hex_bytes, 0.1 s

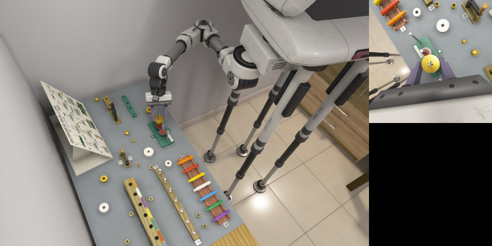R -25 953 716, 7 91 -42, -99 0 -17, 44. Base. Camera 1056, 8 81 59, 100 -10 0

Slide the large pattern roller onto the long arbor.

7D3801865800800800B1B800800800
